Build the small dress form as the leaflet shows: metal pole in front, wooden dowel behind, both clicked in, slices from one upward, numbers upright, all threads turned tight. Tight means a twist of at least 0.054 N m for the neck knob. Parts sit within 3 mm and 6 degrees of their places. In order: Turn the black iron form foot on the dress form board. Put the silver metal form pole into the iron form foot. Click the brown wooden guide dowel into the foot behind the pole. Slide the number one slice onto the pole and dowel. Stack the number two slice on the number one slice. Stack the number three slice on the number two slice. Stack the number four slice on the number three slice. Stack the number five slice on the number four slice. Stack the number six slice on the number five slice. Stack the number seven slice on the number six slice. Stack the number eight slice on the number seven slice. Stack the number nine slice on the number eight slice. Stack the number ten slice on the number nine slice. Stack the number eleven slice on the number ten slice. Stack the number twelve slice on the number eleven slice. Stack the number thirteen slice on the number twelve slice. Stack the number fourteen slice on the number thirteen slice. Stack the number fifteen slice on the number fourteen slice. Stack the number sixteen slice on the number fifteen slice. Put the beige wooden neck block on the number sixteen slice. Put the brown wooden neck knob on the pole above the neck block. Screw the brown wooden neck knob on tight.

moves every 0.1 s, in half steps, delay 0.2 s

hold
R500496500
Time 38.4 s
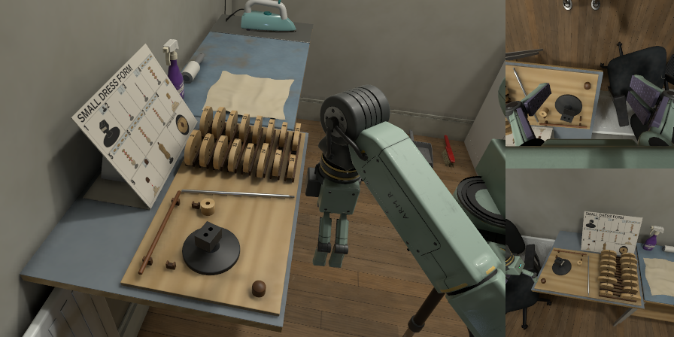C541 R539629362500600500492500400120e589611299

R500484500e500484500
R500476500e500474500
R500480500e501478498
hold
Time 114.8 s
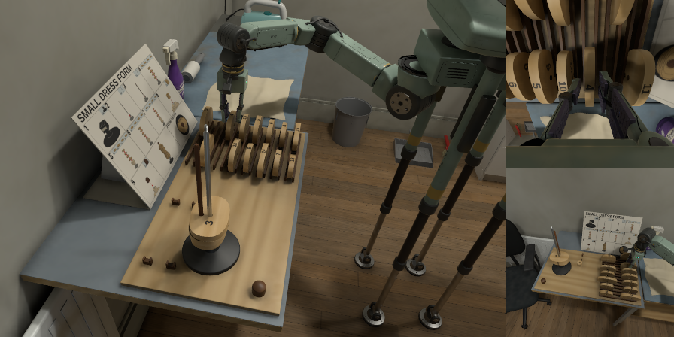C541 R493666509499600497402500518029e563621566

hold
hold
hold
hold
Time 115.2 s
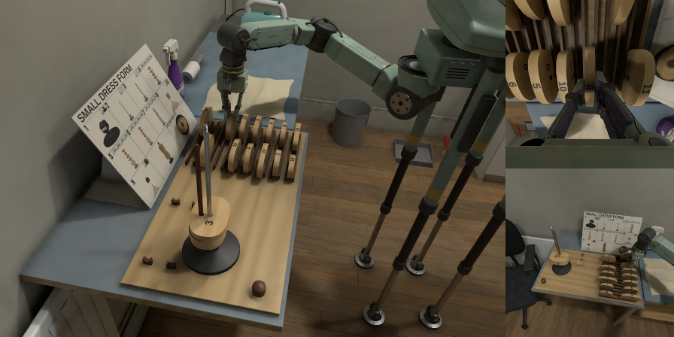C541 R493666509499600497402500518015e563621566

hold
R500492500
R500476500
R501452498
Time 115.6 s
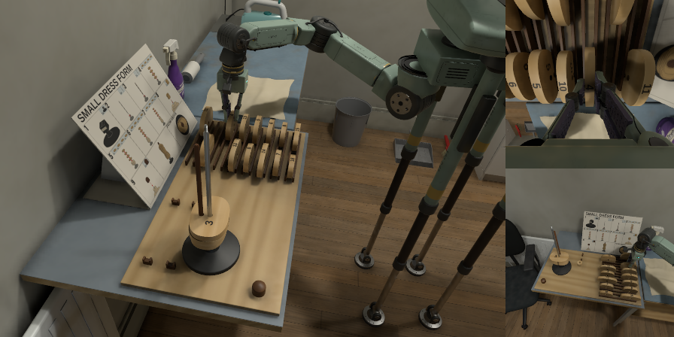C541 R493665509499600497402500518015e563621566

R500428500
R501414489502500505500
R500412470502500513500
R499422449503500523500
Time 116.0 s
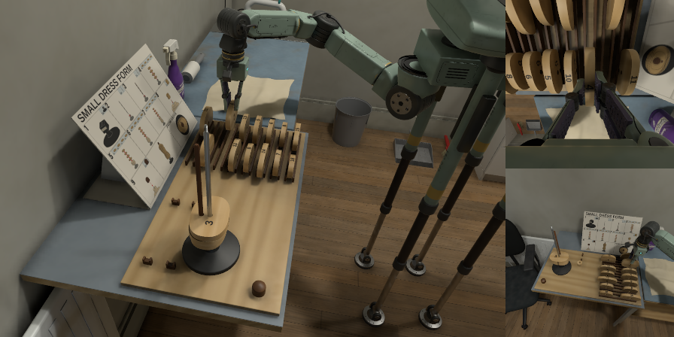C541 R493651508498600497402498519015e563614563

R497436432503498531500
R499446424504498534500
R499446419503498536500e494480478
R499446419503498536500e485490473
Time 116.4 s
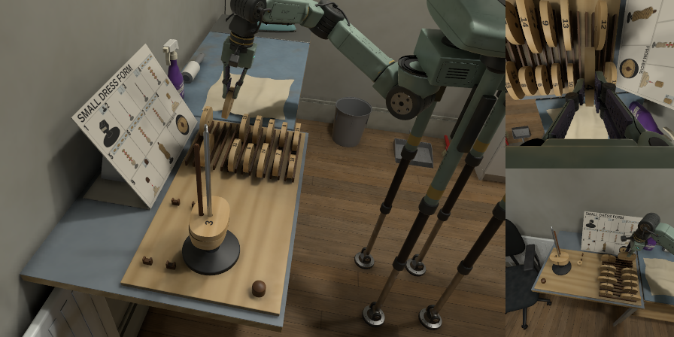C541 R492636495477597500404477517015e564604559

R498448421503498536500e479496468
R499446419505498537500e477494462
R500448422505498537500e474496456
R500448422505498537500e476492452
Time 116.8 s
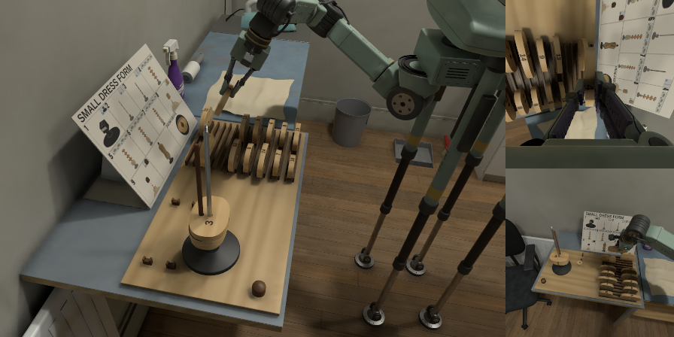C541 R492624477451587502414451515015e560602551

R501448420503500536500e482482446
R502446419506500535500e478488440
R501446420506498535500e479490435
R499446419505498537500e476498432
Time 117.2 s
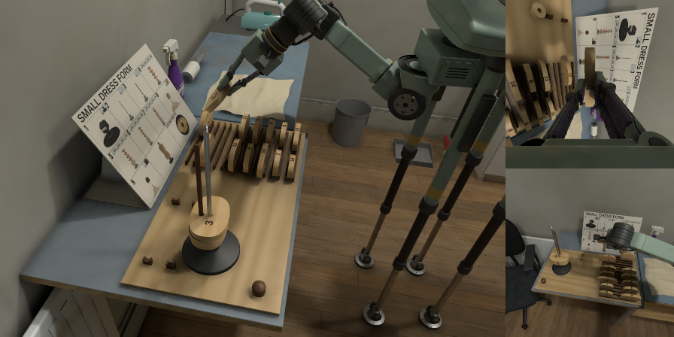C541 R492612459430571505430430512015e555600539

R502446419506498538500e482494430
R502450419506500535500e483498424
R502452414505500537500e490492423
R503456412505500537500e493494418
